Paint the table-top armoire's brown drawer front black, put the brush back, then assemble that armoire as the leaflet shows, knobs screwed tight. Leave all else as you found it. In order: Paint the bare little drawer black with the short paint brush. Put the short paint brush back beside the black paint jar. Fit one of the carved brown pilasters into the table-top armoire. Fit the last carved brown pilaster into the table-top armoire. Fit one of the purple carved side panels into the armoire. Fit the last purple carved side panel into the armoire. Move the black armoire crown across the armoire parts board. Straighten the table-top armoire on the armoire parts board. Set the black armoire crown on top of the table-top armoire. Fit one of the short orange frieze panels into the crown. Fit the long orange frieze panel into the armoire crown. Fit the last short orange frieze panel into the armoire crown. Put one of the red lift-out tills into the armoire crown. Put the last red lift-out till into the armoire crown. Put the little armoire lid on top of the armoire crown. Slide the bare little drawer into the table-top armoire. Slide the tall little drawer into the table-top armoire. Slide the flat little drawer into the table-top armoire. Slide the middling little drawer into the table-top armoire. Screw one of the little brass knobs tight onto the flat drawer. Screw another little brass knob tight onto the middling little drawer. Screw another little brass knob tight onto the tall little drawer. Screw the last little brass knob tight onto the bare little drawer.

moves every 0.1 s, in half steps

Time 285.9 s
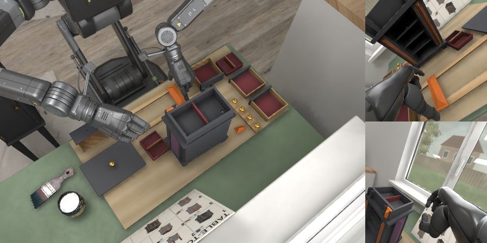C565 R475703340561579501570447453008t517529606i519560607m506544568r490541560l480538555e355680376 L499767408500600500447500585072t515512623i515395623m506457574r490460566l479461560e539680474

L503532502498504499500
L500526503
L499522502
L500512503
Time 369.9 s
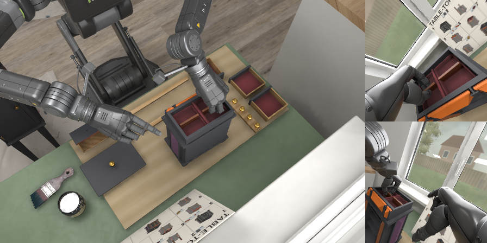C565 R475703340561579502571447453072t515488623i515606624m506543576r490540566l478539560e355681376 L523718365519598509443503582001t516461624i524445626m506445625r490457557l479460552e518663459

hold
hold
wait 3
R475514493501498508500t500507502i500493502 Lt502491497i499506498m500505498l500501501
R449532484506498519500t500513502i500487502 Lt501496499i499502499m500502499l500500501
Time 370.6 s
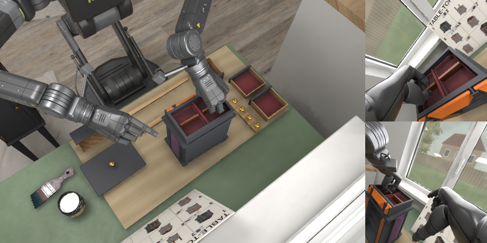C565 R471705338557582503573450453068t515490624i515602625m506544574r490540566l478539560e354682376 L523718365519598509443503582002t516462624i524445626m506445625r489457556l479460552e518663459

R433556479509500534500t500515501i500483498e484502505 Lt500501500i500499500m500499500l500499500
R435572486511502546500t500512497i500487495e496490502 Lt500501500l500499500
R439588494510510550500t500510492i500490488e502484501 Lt500502500i500498500m500498500
R449598501508518546500t500511485i501489485 L502494504t500502500i500498500m500498500
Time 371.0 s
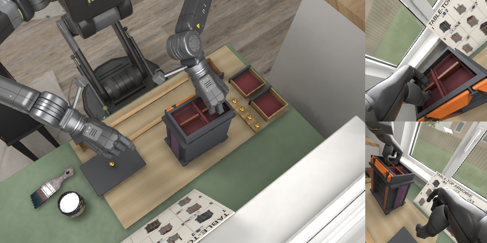C565 R457722336530595508582478447041t516508620i515583617m506544574r490540566l478539560e352681377 L523718365519598509443503582006t515463624i524443626m506443626r489457556l478460552e518664458

R455602506504524541500t500510485i501490488 L500470503t500505500i500495500m500495500r500500501
R457610507501530536500t500510489i501490493 L496446502t500509500i500490499m500491500r500500503l500500502
R458606506497532528500t500506496i499502500 L494432501r500502506l500500503
R458604506495532524500t500504498i500499499m500500499r500500499l501500499e509512494 L498436503498502499500i500495500r500501503l501501503e486474502
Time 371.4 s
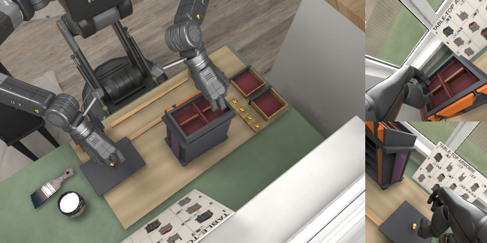C565 R447745336508600505571497430026t516519607i516575608m506544574r490540566l478539560e352682377 L523708365519598509443503582022t515472624i524434625m506434625r490458561l478460554e517660459

R463596502496528519500i500497500m500500501r500500501l501500500e512514494 L514456515495506504500r501503504l501500502e513478525
R470584500495524514500t501504499m500500501r500500501e513520492 L535474534489512512500r501502504l501500502e551486551
R482564501496516509500m500500501r500500501 L561488559480520520500l500500502
R492542501496508505500t500501500i500499499r500500499 L576490575471528525500r500500502
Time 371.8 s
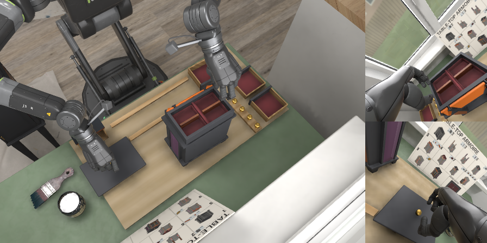C565 R441762336500600501560501420020t517522606i517571608m506543575r490540567l479539560e354686376 L531703372510599497452507588024t515473624i524434626m506433626r491461565l478460557e527657470

R497520500t500502500i500497499m500500498r500500498l500500498 L578494582462530527500r500499501l500500502
R499504502t500501500i500499500m500500499r500500499l500501500 L569494577455530523500l501501502
Ri500498500l500501500 L558498572450528520500r500500501l500500501e572570637
Ri500501500m500500501r500500501l500500501 L552500567448526516500l500500501e552576630
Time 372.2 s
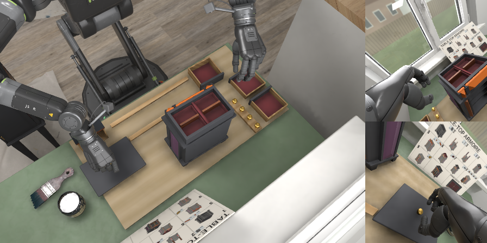C565 R441764336500600501560501420018t517524606i517569607m506543573r490540565l479540559e355687376 L544702386490593465469530590024t515473624i524434626m506433626r491460566l478461559e547669500

R499498502i500501500 L547502563450522513500l500500501e534574611
L541502559458516509500
L533502550471510505500
L524502538483504502500
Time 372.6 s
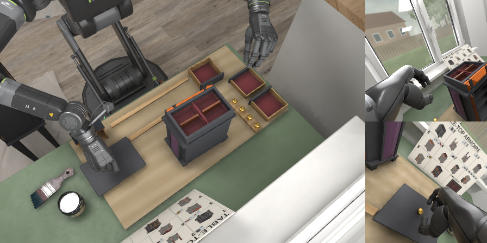C565 R441764336500600501560501420018t517524606i517570607m506544574r490540566l479539560e355687376 L552702396481580444475552582024t515473624i524434626m506433626r491460566l479461560e553682520

L513500522492502501500
hold
L499498502500500500500
hold
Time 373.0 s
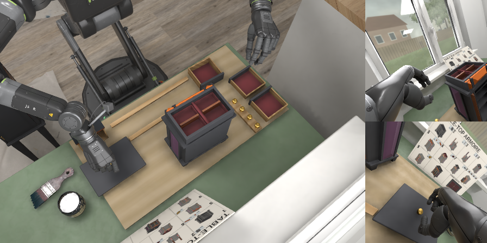C565 R441764336500600501560501420018t517524606i517570607m506544574r490540566l479539560e355687376 L553703398481579442475553581024t515473624i524434626m506433626r491460566l479461560e553684523

hold
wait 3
L497498500
L496498499
hold
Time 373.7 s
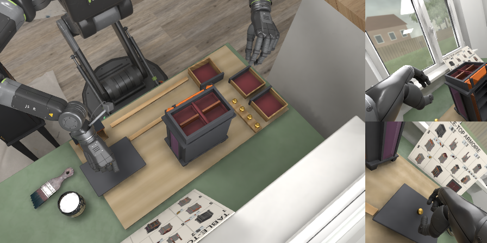C565 R441764336500600501560501420018t517524606i517570607m506544574r490540566l479539560e355687376 L553703398481579442475553581024t515473624i524434626m506433626r491460566l479461560e553684523

hold
hold
R499516502
R502534501
